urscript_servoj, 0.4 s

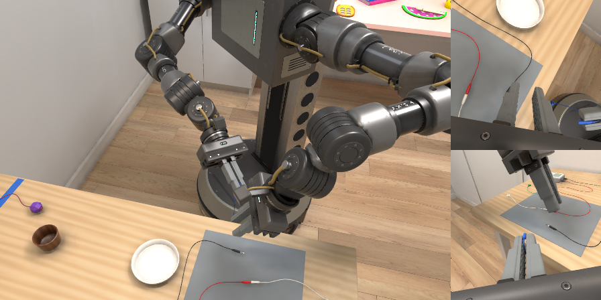R joints 65 -22 -84 72 -22 -17 -123, 401 414 73, 8 94 -34, 99 -2 16, 4. L joints -10 101 5 111 -51 14 -86, 461 502 81, 40 -31 -86, -45 -89 11, 20. Torso joints 586. Camera 690 799 682, -38 -59 -71, -85 53 2
servoj([1.1299, -0.3897, -1.4693, 1.2564, -0.3789, -0.3027, -2.1502]) # right
rq_move(245) # right
servoj([-0.1791, 1.7631, 0.0914, 1.9424, -0.8868, 0.2514, -1.4944]) # left
rq_move(209) # left
set_torso([0.586])

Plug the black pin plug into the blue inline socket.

servoj([1.1300, -0.3904, -1.4692, 1.2547, -0.3792, -0.3015, -2.1503]) # right
rq_move(255) # right
servoj([-0.4014, 1.8399, 0.1230, 1.7973, -0.7123, 0.4222, -1.9229]) # left
